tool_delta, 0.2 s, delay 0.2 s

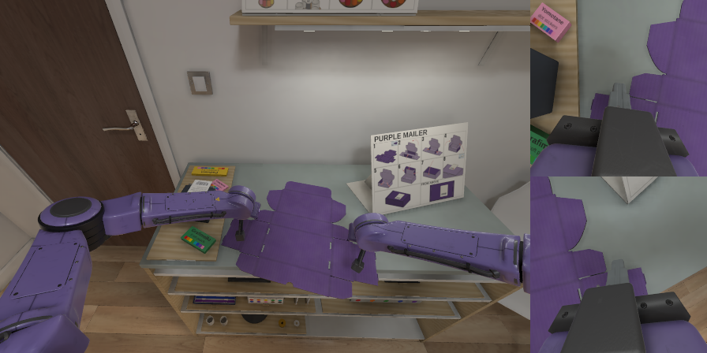R 313 605 405, 28 82 49, 93 -11 -35, 0. L -63 601 514, 3 82 57, 97 12 -22, 0. Base. Head 14 41. Camera 1466, 0 65 76, 100 0 0

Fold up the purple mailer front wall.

R470421456509486499533 L457531436500508556522 B500500500
